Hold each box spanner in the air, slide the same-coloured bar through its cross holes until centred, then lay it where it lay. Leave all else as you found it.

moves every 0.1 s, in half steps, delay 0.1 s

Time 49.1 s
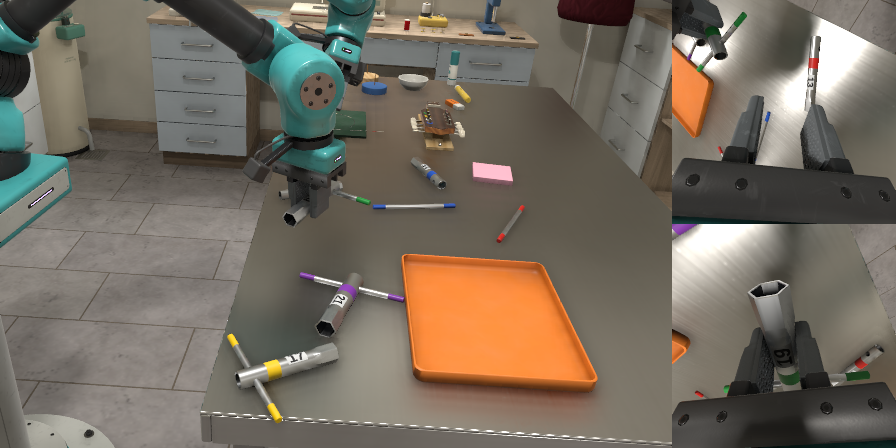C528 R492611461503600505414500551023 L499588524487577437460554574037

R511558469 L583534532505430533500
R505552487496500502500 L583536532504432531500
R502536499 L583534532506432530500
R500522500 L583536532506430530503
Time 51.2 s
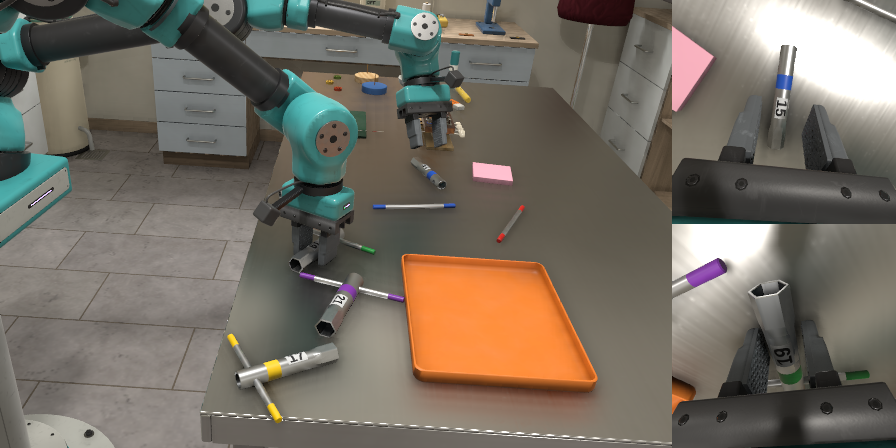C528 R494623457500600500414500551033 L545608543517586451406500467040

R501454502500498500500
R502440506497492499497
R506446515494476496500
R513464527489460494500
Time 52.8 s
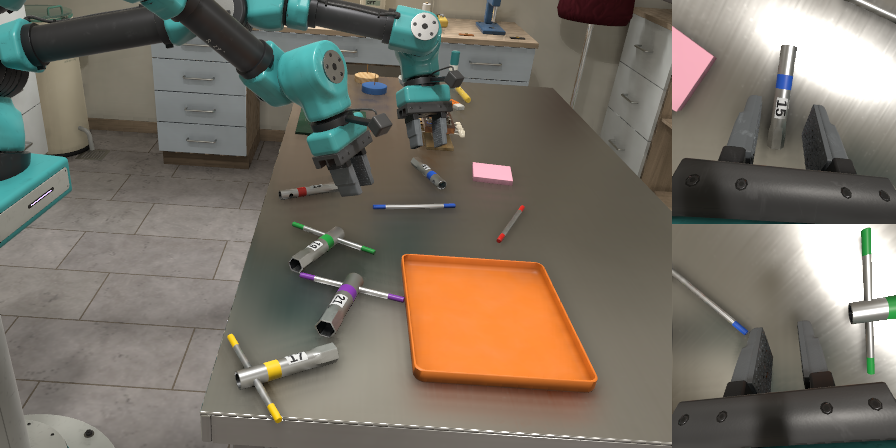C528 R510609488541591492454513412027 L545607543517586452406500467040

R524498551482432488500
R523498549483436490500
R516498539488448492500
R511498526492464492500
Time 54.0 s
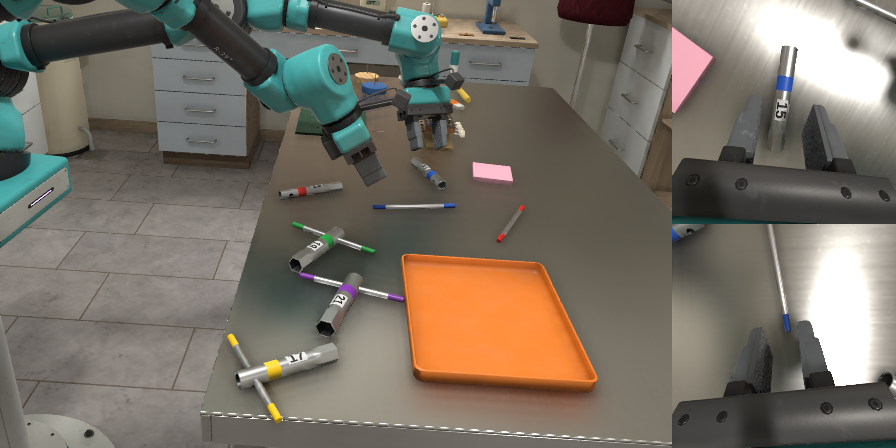C528 R517609501551586508515500401027 L545609542517586452406500466040

R535544507 L504536483500498500500
R535544507500498500500 L505536487
R530538505 L503532492
R520528502 L501526497
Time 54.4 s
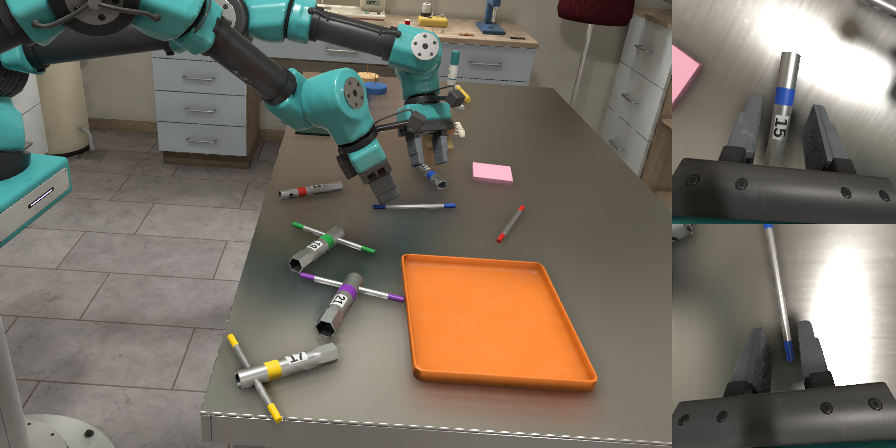C528 R524618502550586509516500401027 L546616540518586452406500465040

R513518501 L501516497
hold
hold
hold
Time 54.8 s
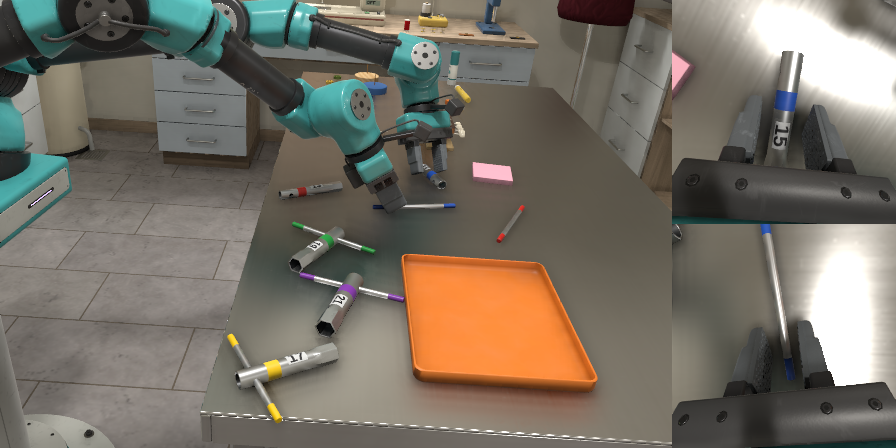C528 R527622502551586509516500401027 L546619539518586452406500465040

R502500499500500500473 L500500500500500500460
hold
R500500500
hold
hold
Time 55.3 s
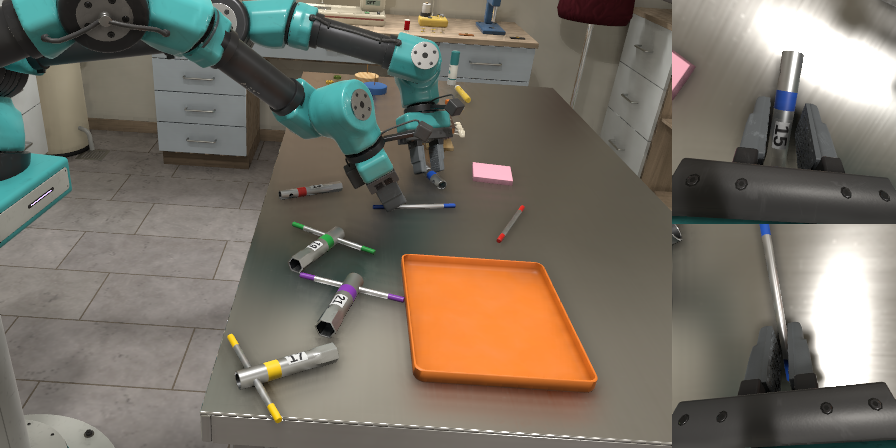C528 R527622502551586509516500401008 L546619539518586452406500465019

hold
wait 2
R500488500 L500490500
R498474501 L498476501
R496452502500498500500 L494454500500498500500
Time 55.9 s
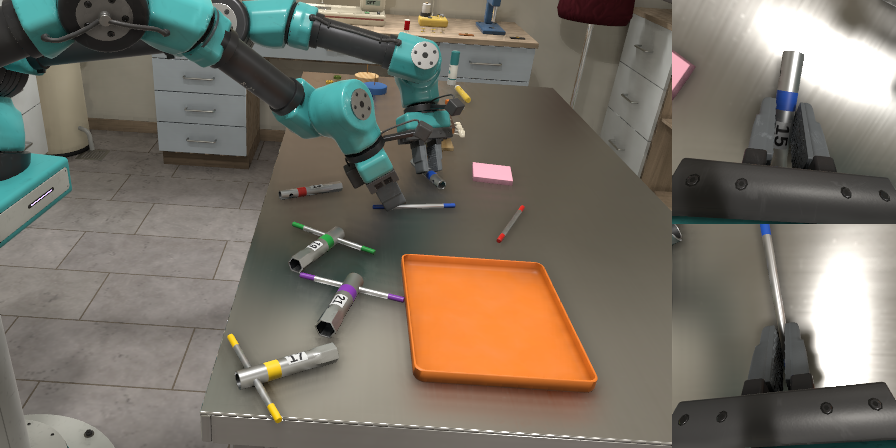C528 R527621502551586509516500401007 L546619539518586452406500465018

R490440502 L486442502497498499500
R474442505504494500500 L468444502497496497500
R456454508507490501500 L454458504495494498500
R440460508508488503500 L439462504493492499500
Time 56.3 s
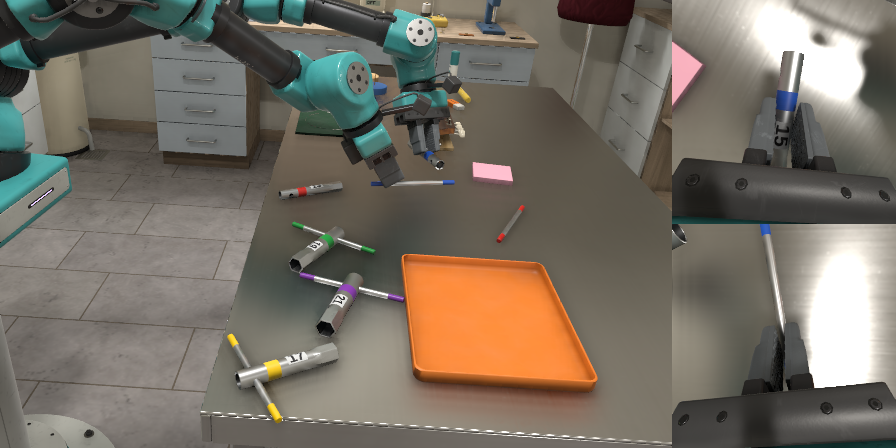C528 R524609503550586511519502402007 L543608539520585451407500463018

R422464511510484504500 L424466506493490499500
R410466514512482504500 L414462508492488497500
R404468514513480505500 L408464508492488497500
R400466514513480505500 L405462507492488497500
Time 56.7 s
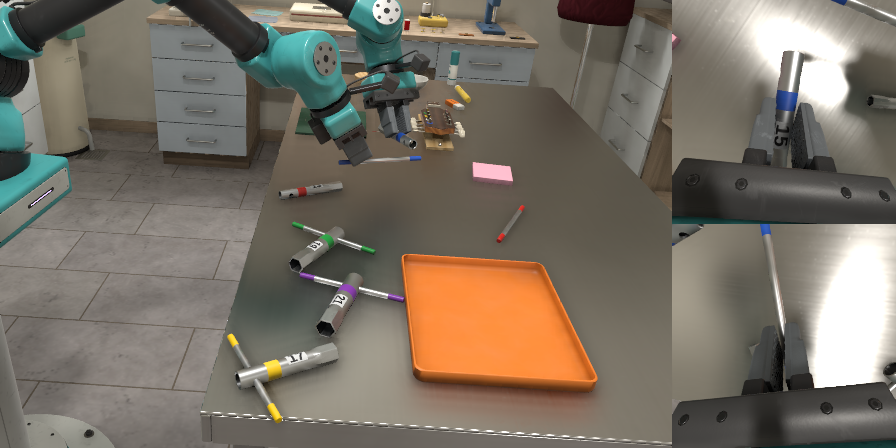C528 R508601505547585523529509405007 L527600540526581448410500456018

R401466513513480505500 L407464506490488498500
R400466516514478507500 L407464506490488496500
R400466516513478510500 L408464508491488495500
R405466516512480508500 L419466508494490496500
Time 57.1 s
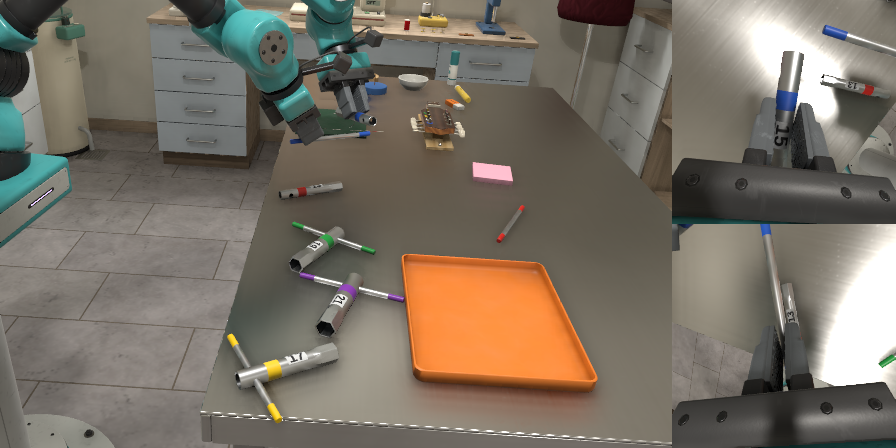C528 R484593508538584540544521413007 L504592542535576445415500447018

R413468519512480508500 L438474507495492498500
R435474521509482507500 L460486504496496500500
R469480524507488506500 L483494501
R499490522504494505500 L497498499
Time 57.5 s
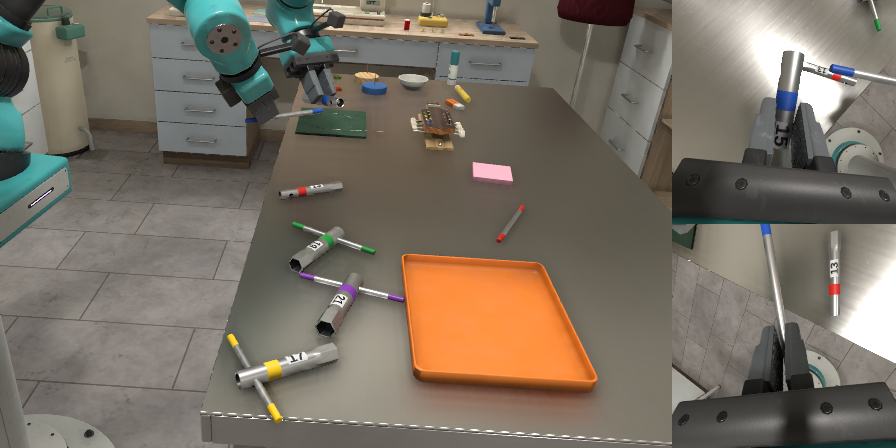C528 R468586512529582550554529421007 L492587543539573444418500442018

R511496517
R514500512 L500500500
hold
hold
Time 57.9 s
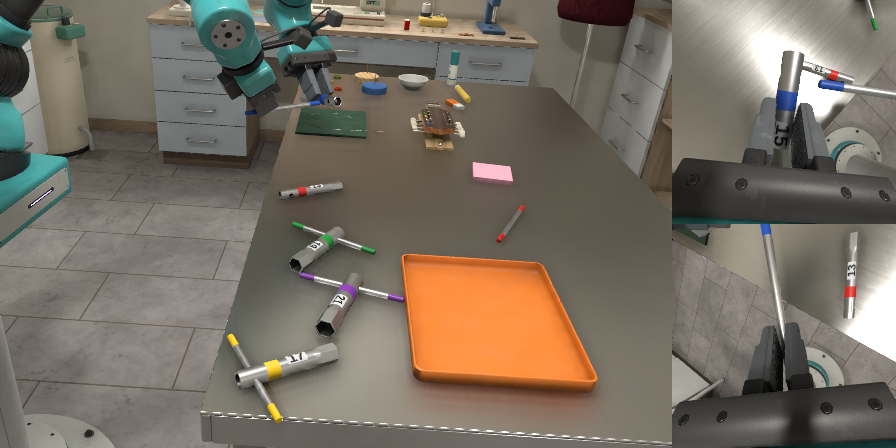C528 R469586515526582551555531422007 L492587543539573444418500443018

hold
L490500496
L482500493
L484500494
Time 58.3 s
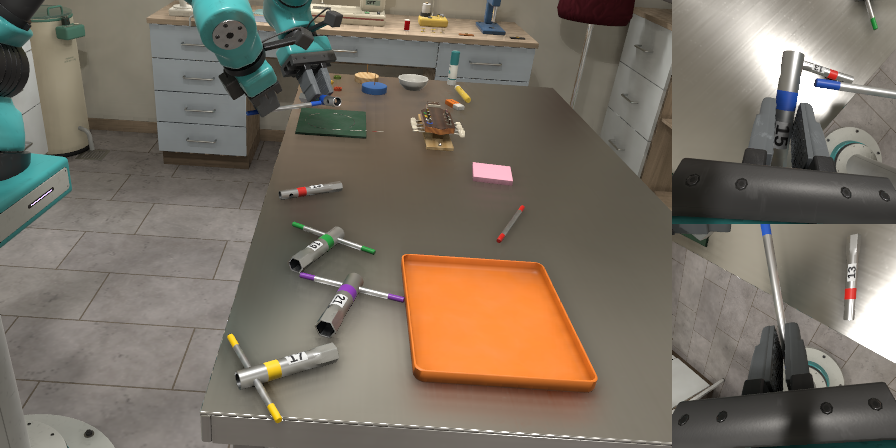C528 R469586515526582551555531422007 L490587543539573444418500443018

L490500496
hold
L498500501
L500500500
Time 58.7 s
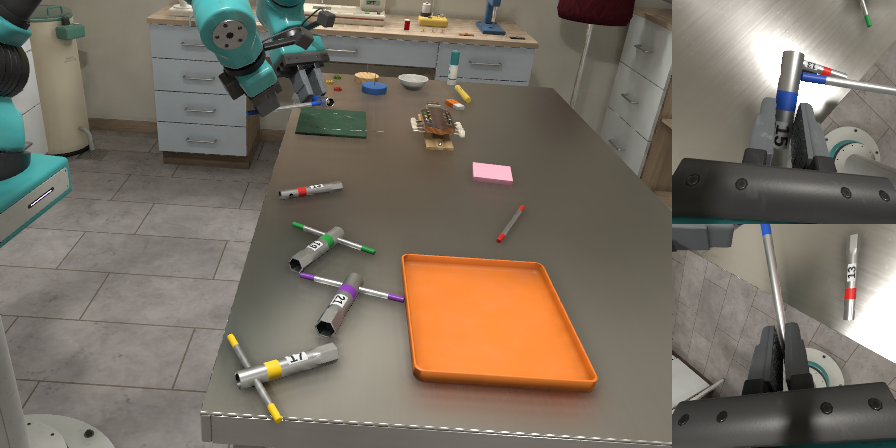C528 R469586515527582551555531422007 L488587542539573444418500443018

L501500497
hold
L499502498
L498498501
L496494502
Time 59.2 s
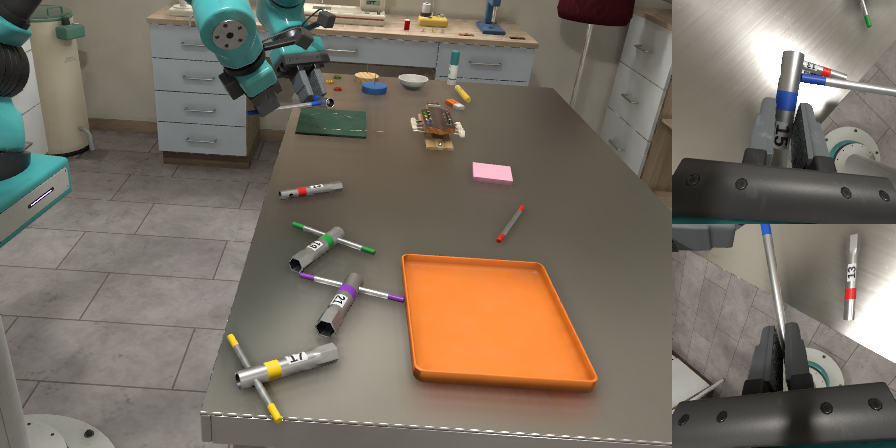C528 R469586515527582551555531422007 L488587541539573444418500443018

L496496500
L496502495499500498500
hold
hold
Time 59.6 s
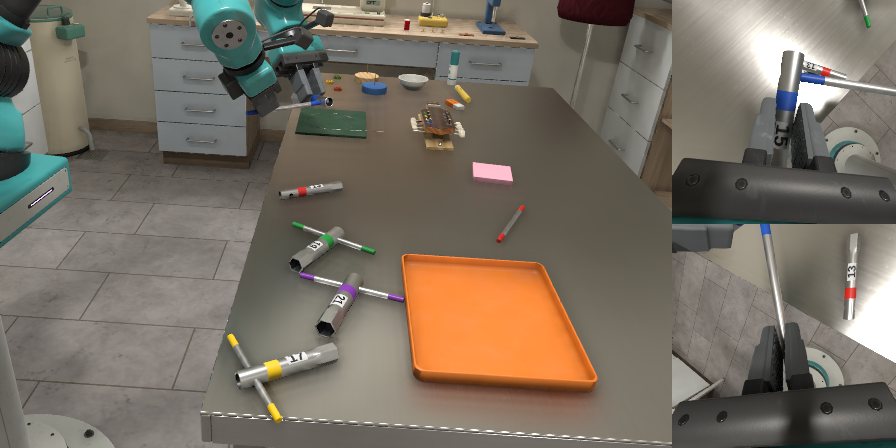C528 R469586515526582551555531422007 L488587541540573445419500442018

hold
L503502503
L507502506
L507500506
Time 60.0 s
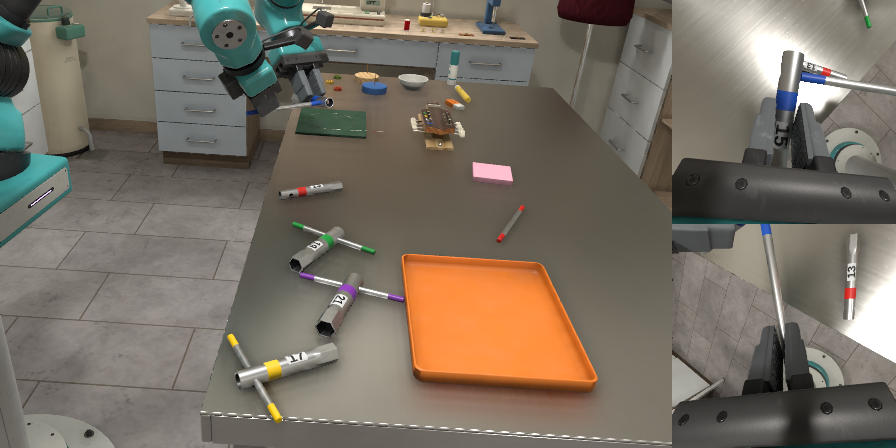C528 R469586515526582551555531422007 L488587542539573444418500442018

L503498503
hold
hold
R499498503502500495500
R497496508505502491500
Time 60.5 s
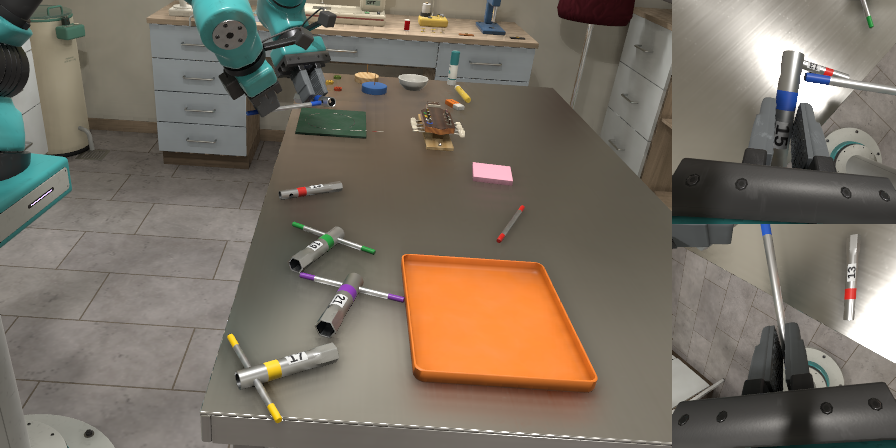C528 R469586515527582551555531422007 L489587542539573444418500442018

R495496509507504491500
R497498508507502491500
R498498505
R499498503502500499500
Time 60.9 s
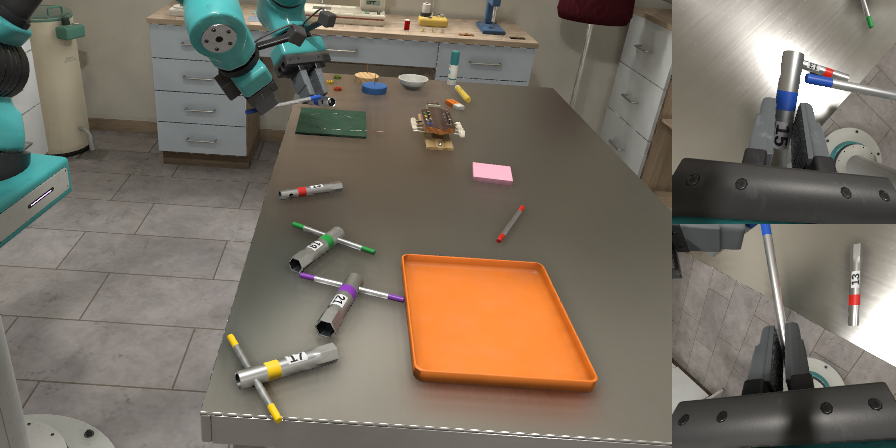C528 R469585517533577554555531423007 L489587542539573444418500442018

hold
hold
L497500499
L495500498
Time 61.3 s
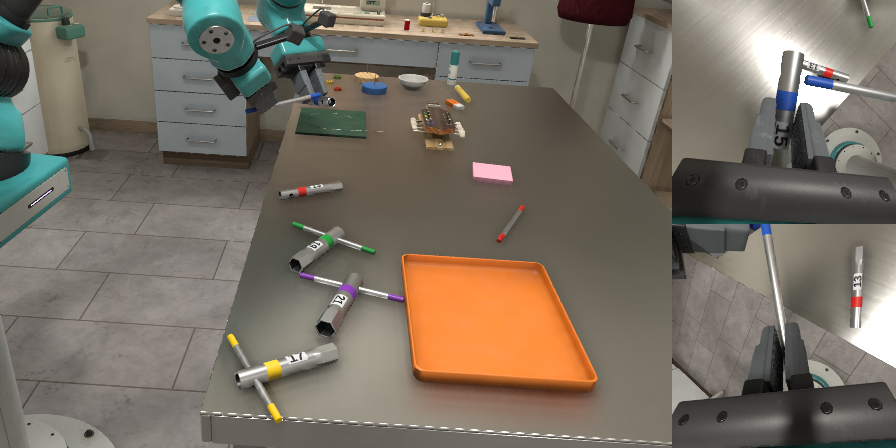C528 R469585517533577555555531423007 L489587542539573444418500442018

L492500497
L494500496
L495500498
L496500502
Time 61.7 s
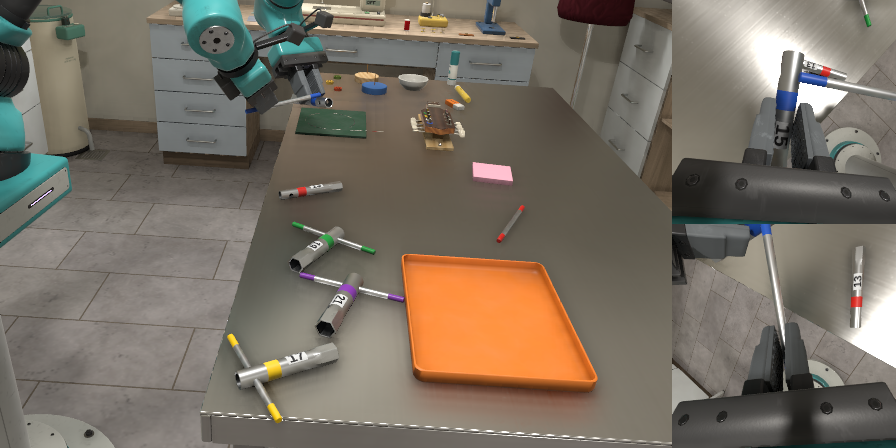C528 R469585517533577555555531423007 L488587541539573444418500442018

L500498500
L502498495
L500502496
L498504501
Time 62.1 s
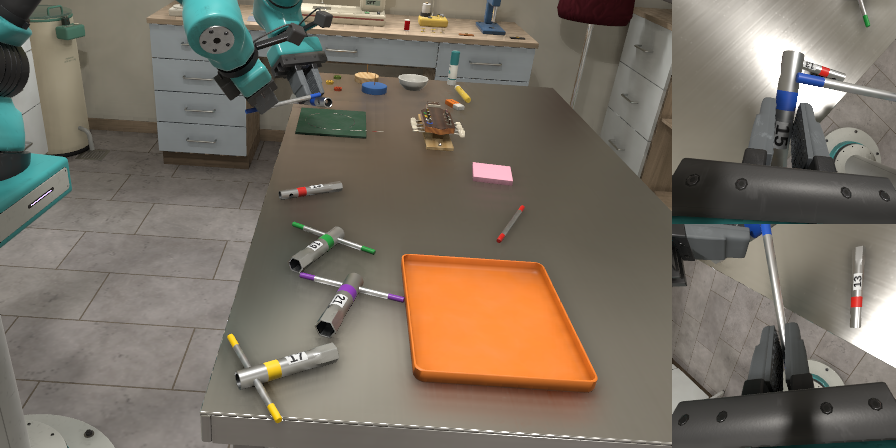C528 R469585517533577555555531423007 L488587541539573444418500443018

L499498503
L498492501
L497496499
L495504498
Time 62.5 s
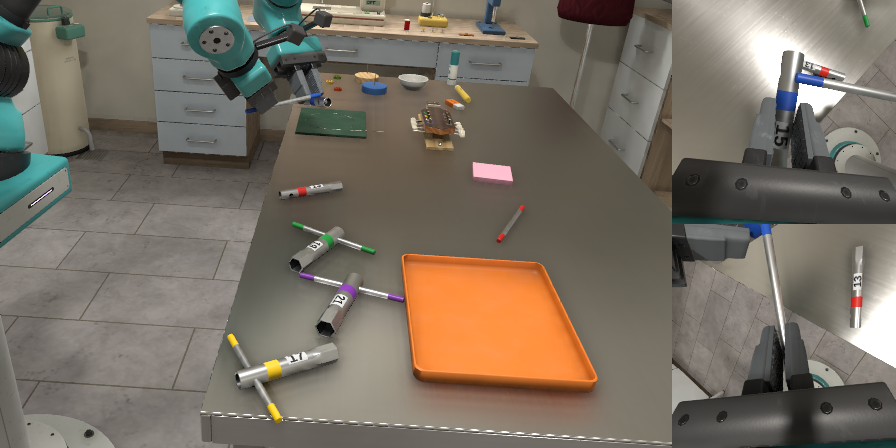C528 R469585517533577555555531423007 L487587541539573444418500442018

L497504497
hold
hold
hold
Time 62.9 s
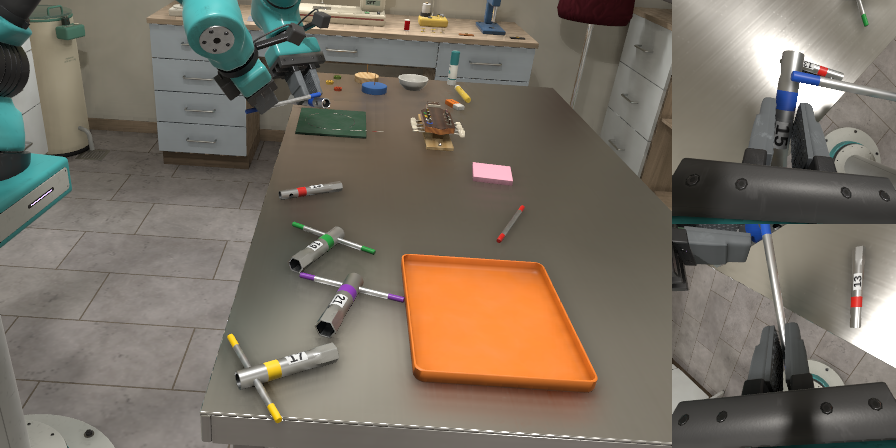C528 R469585517533577555555531423007 L487587541539573444418500442018

R505500502
R509500507
R516500513
R525500518
R533500523
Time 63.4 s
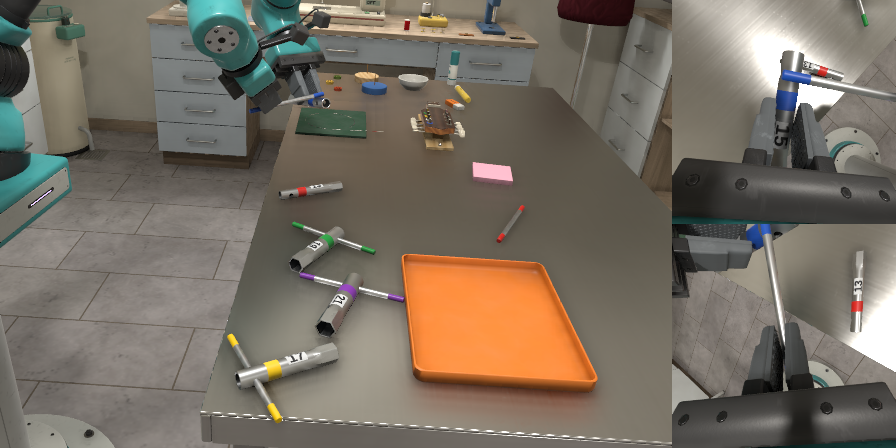C528 R471585519533577555555531423007 L487587541539573444418500442018

R539500527
R543500530
R541500531
R534500525
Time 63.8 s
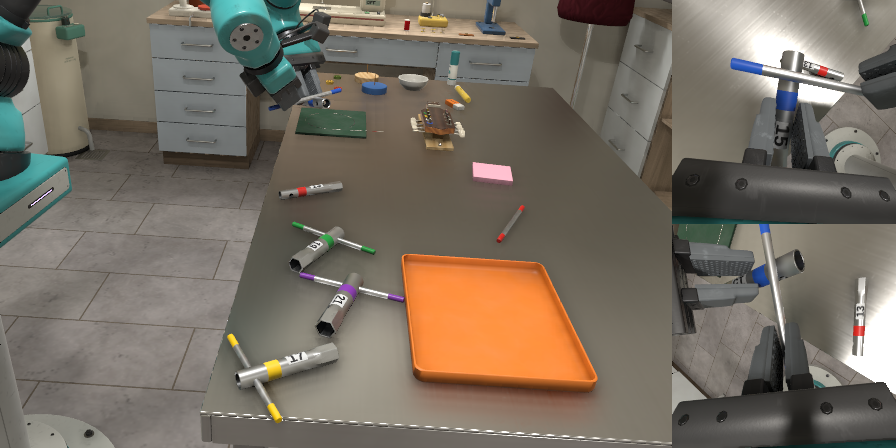C528 R480585525533577555556531423007 L487587541539573444418500442018

R527502517
R515502509
hold
hold
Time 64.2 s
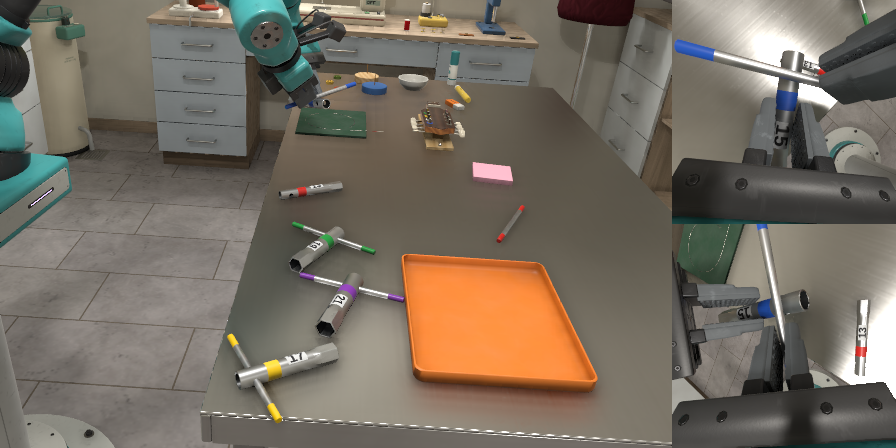C528 R485585529533577555556531423007 L487587541539573444418500442018

hold
R494500496
R491500493
R490498491
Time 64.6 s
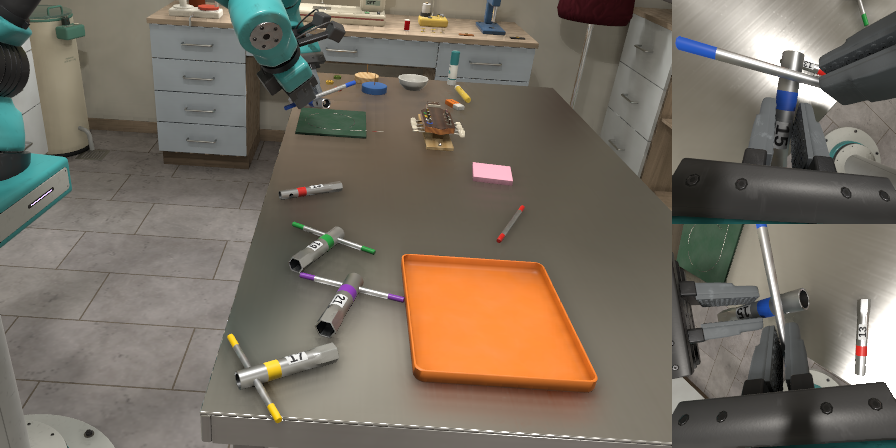C528 R484585528533577555556531423007 L487587541539573444418500442018

R491500493
R494500496
hold
hold
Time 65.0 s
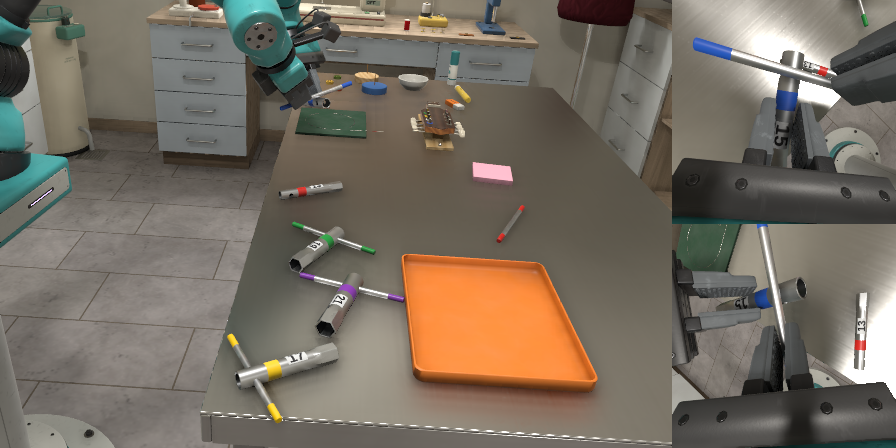C528 R482585527533577555556531423007 L487587541539573444418500442018

R495500498
R487500495
R474502485
R462504477
R450508469
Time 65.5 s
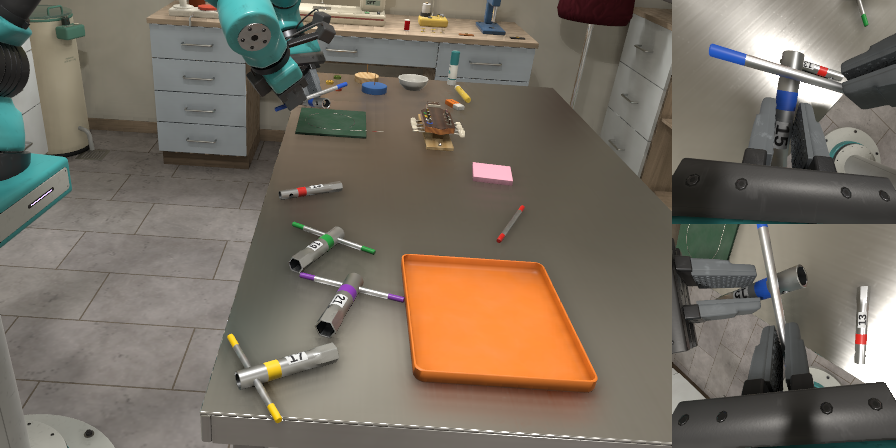C528 R479585525533577555555531423007 L487587541539573444418500442018

R445512467
R444512465
R447512468501500502500 L501500502501500502500
R464506481505504507500 L505498502503504503500
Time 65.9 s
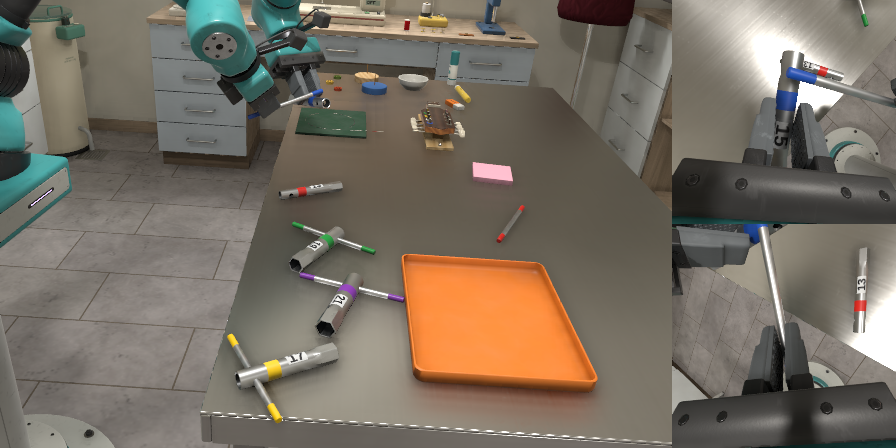C528 R468587518533577555555531423007 L487587541539573444418500442018

R481502495510506513500 L510496504508510503500
R494498507511508517500 L511496506510514504500
R504496514514508518500 L514496507510514504500
R506494515515508520500 L516496506509514505500
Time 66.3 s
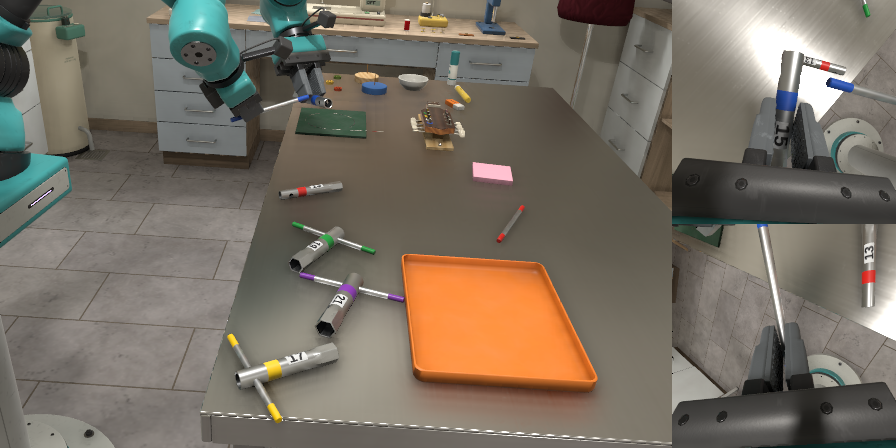C528 R463588517529576558548542422007 L489586542533577446414501449018

R506492515515508520500 L515494505509514507500
R505494517515510520500 L514494507511514506500
R506496515515510520500 L514496507510514504500
R508494514514508518500 L513496505509514505500
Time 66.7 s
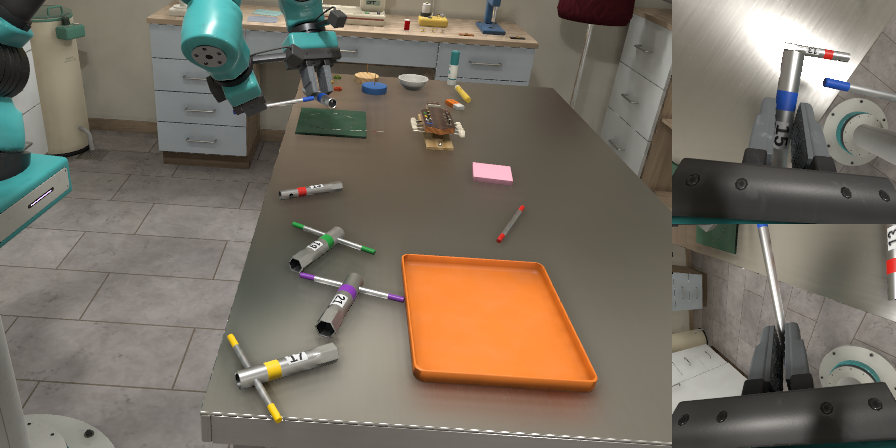C528 R464587520522573565534556425007 L492585543523583449409500459018

R510494513512506514500 L510496504508512503500
R510498509 L506498504505506502500
R510500504
R506500504501500502500 L500500500
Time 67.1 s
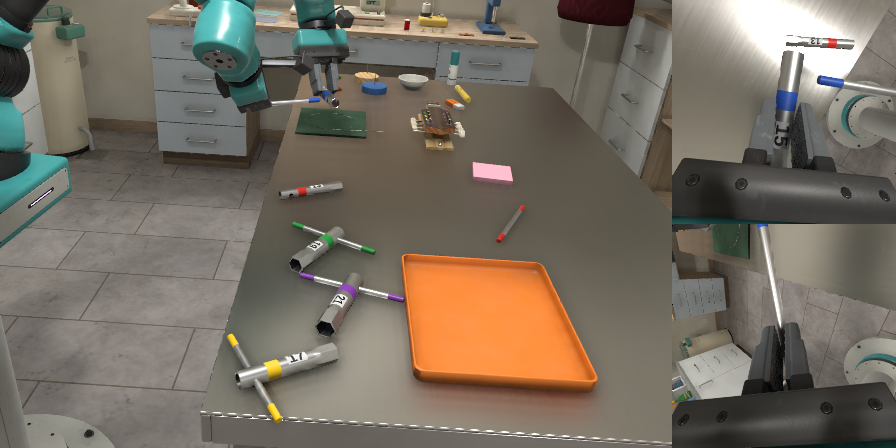C528 R466586522519570569527564428007 L494585544518586452406500465018

R503500501
hold
hold
L493500499
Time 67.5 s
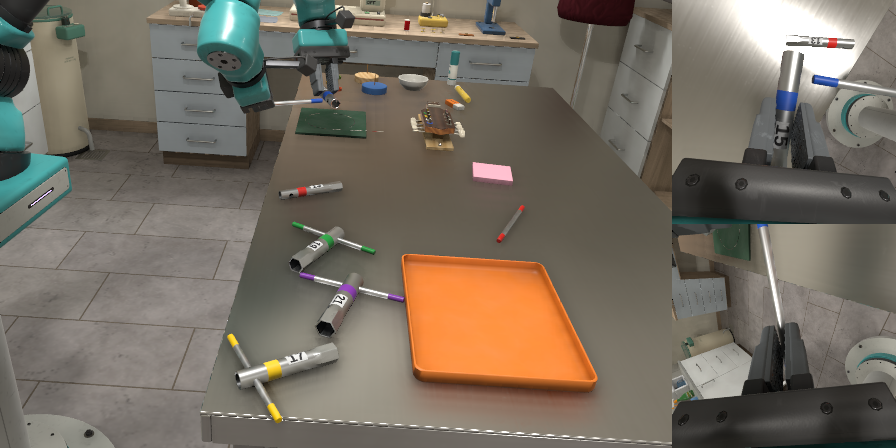C528 R467586523518570569526564428007 L494585544518586452406500465018

L487500495
L487500495
L492500497
L496498500
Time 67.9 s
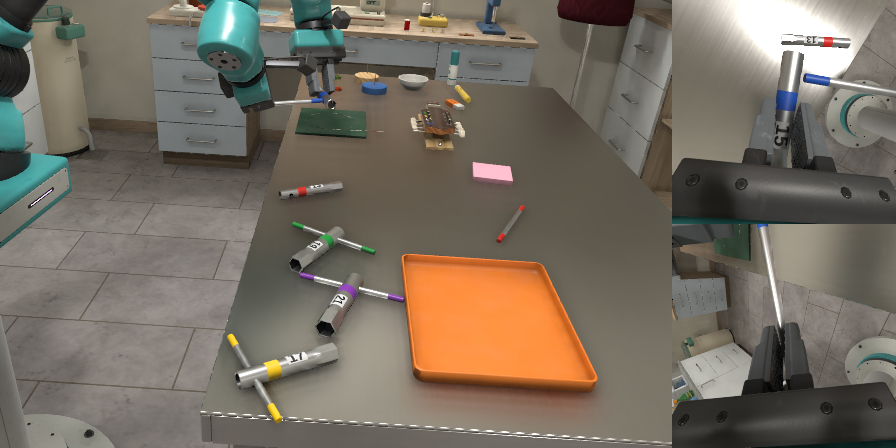C528 R467586523518570569526564428007 L492585543518586452406500465018

L496498502
L500500500500502500500
L500500496
L498502496
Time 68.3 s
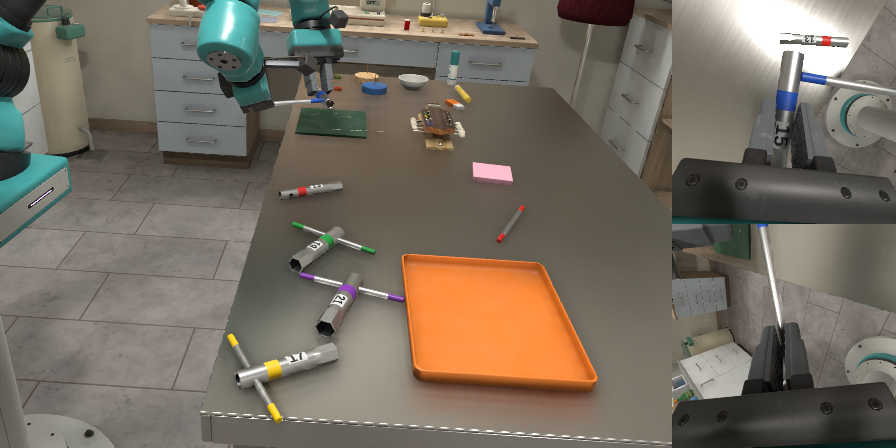C528 R467586523518570569526564428007 L491585543518586452406500465018

L496502500
L496498502
L498494501
L495496498
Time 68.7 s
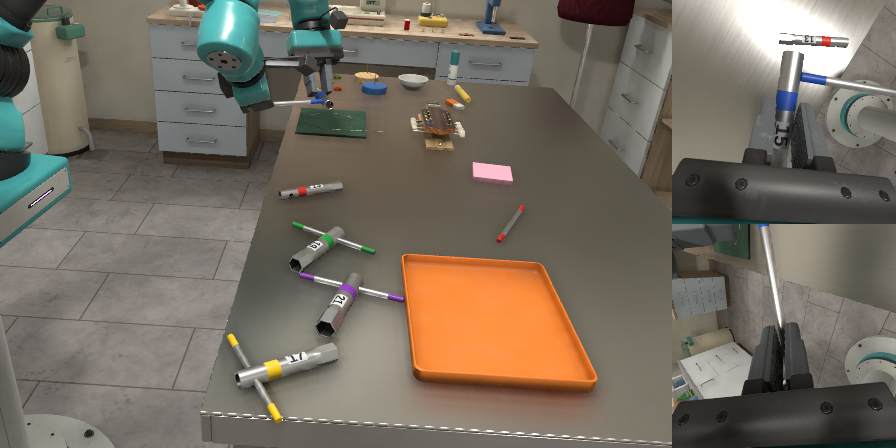C528 R466586523518570569526564428007 L491585543518586452406500465018

L495502498
hold
L500502500
hold
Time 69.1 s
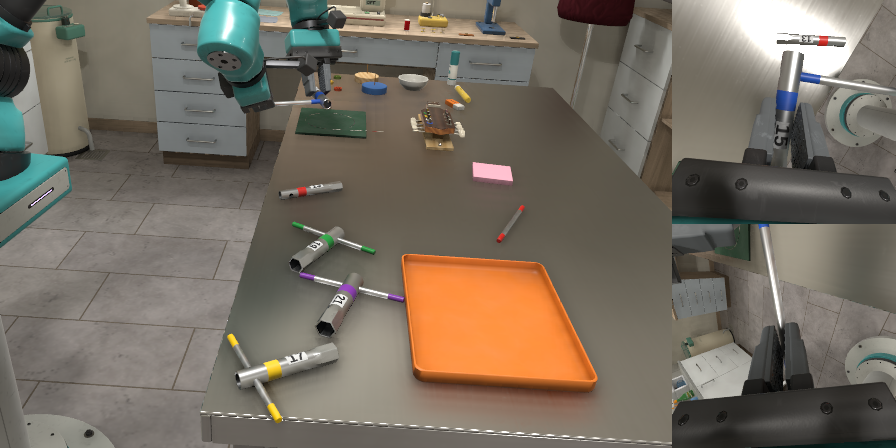C528 R467586523518570569526564428007 L490585543518586451406500466018

hold
R505498502
R510498504
R518500507
R528500510
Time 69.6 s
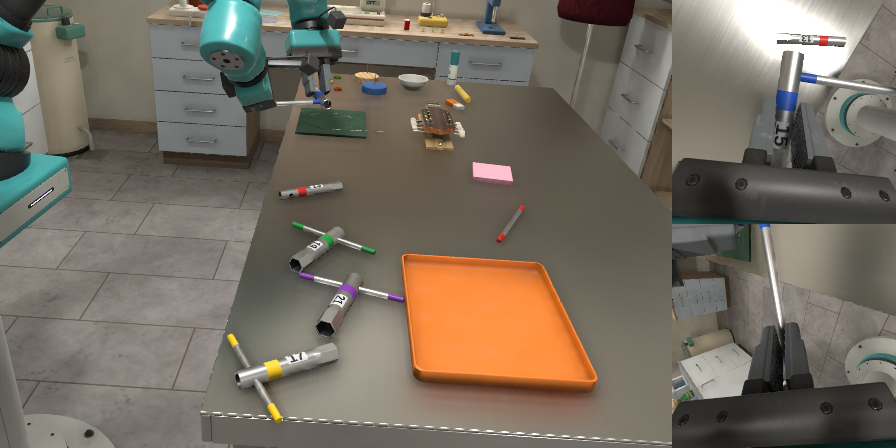C528 R468586523518570569526564428007 L490585543518586451406500466018

R538502514
R546500517
R549500519499502498500
R548500517
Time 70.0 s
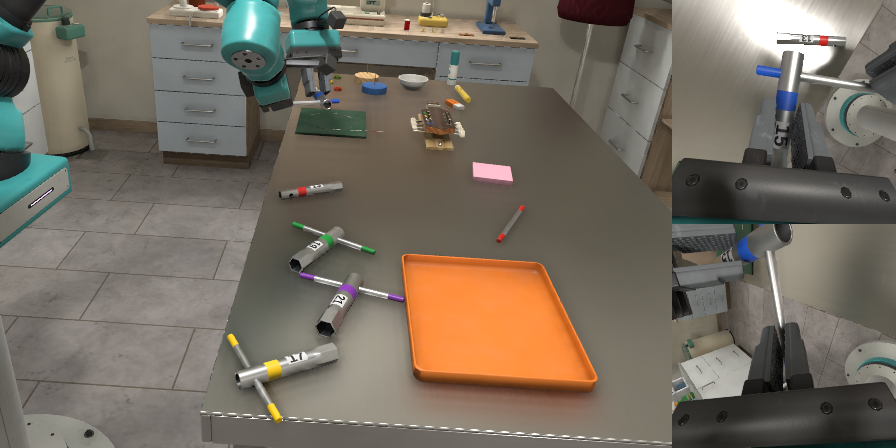C528 R476586526518570569526564428007 L490585543518586452406500466018

R541500515
R530500509
R516498506
hold
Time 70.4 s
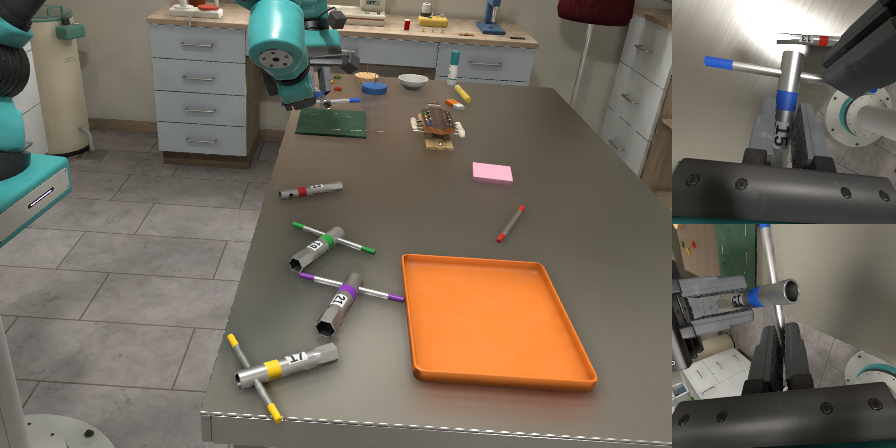C528 R485586530519570569526564428007 L490585543518586451406500466018

R500500500
hold
R500500500500500500511
hold
hold
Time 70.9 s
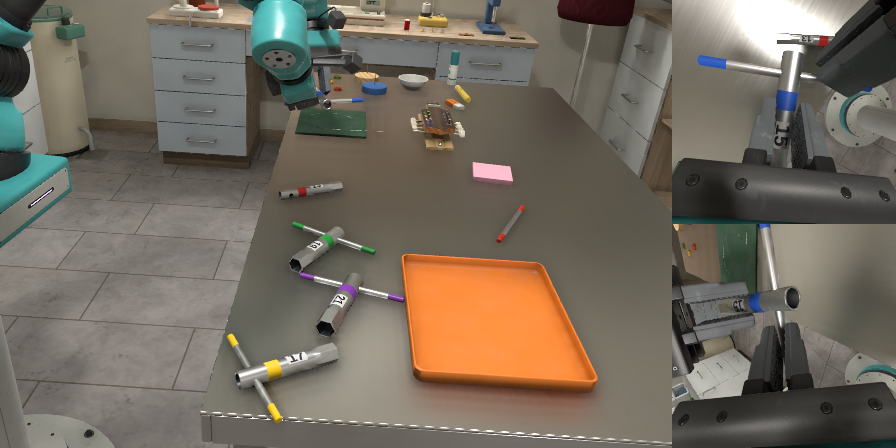C528 R485586530519570569526564428009 L490585543518586451406500466018

hold
R499500498
R495496493
R490490487500500500509
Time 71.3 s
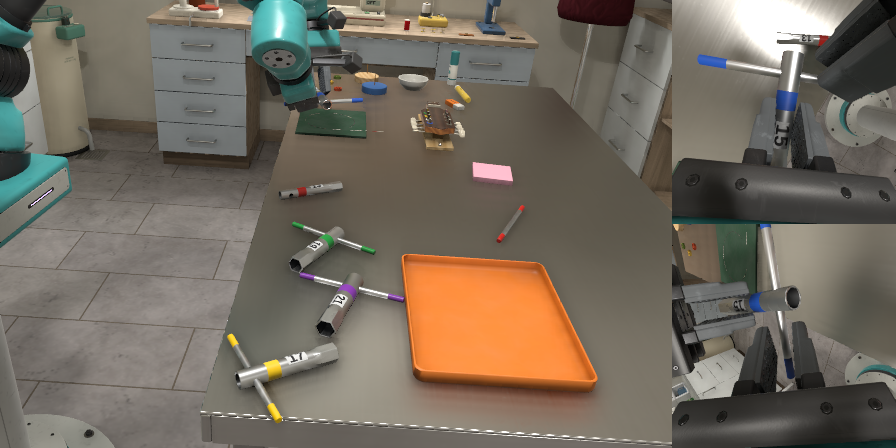C528 R485586529519570569526564428018 L490585543518586452406500466018

R478480474
R469476461498498501512 L506502500
R471492451486496502500 L521508498
R480518448472492505504 L540516498
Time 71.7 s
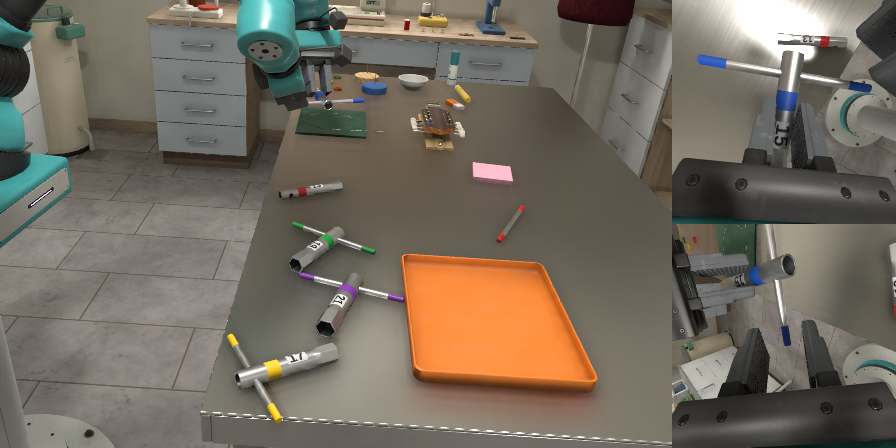C528 R479583521518573566527561425034 L492586543517586451406500466018

R497550447455486506500 L564526497
R514576444440482508500 L580534495
R522588445432482509500 L586536494
R525586446432482509500 L588534493499498498500
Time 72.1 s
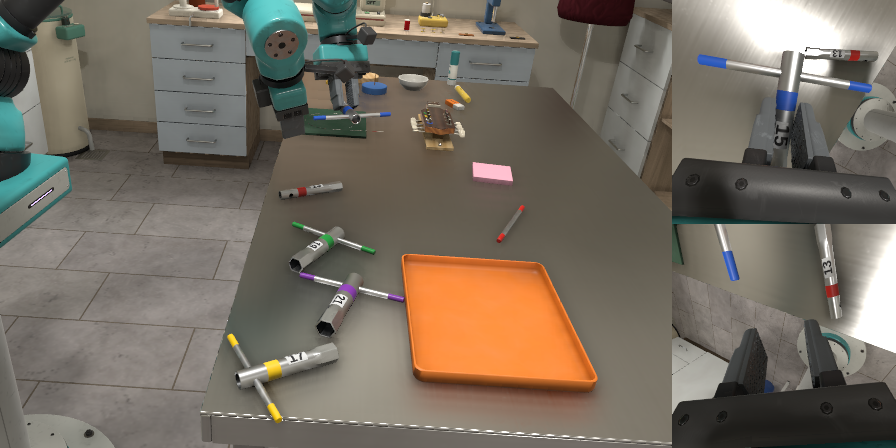C528 R481596509506594534535530411038 L508592542517586452406500466018

R522572454442484507500 L588534493
R518556464454488504500 L590534493
R511532480473492503500 L588536493
R505516491487496501500 L586538494
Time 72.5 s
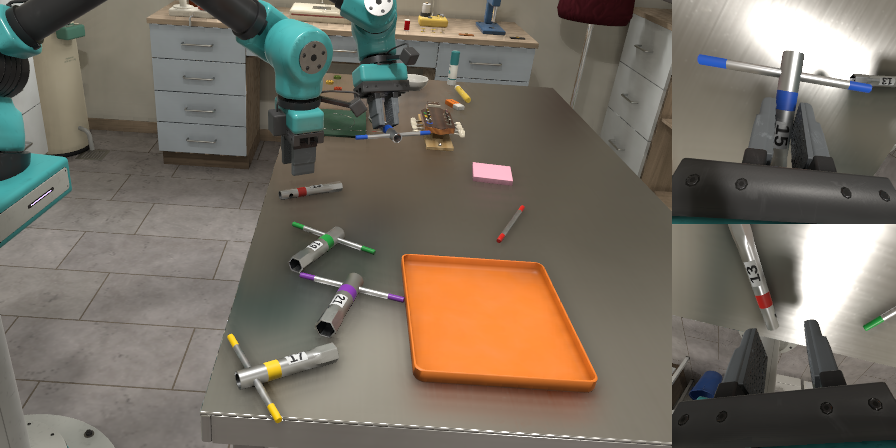C528 R484608502500600502543502410038 L528600540518586452406500465018

L580534495
L574534495
L559540495
L540552496
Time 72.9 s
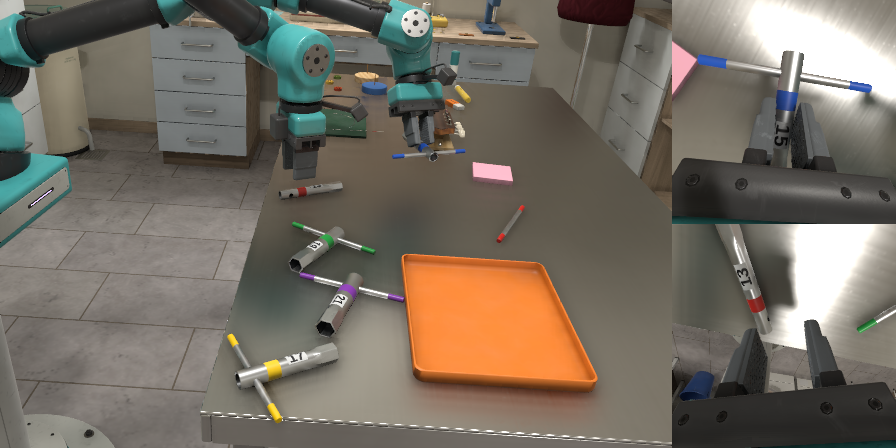C528 R484609501500600500544500410038 L544608539518586452406500465018

L521550498
L508546499
L502532499
L500520500
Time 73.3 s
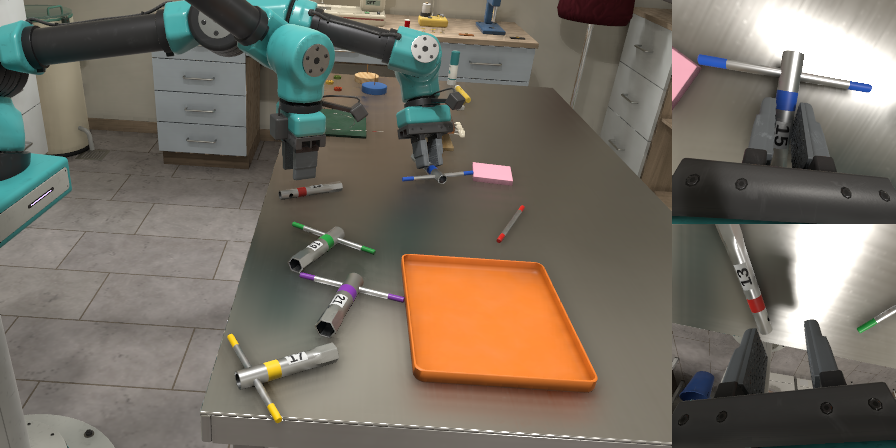C528 R484609501500600500544500410038 L546618539518586451406500465018

L500506500
hold
hold
L500500500500500500510
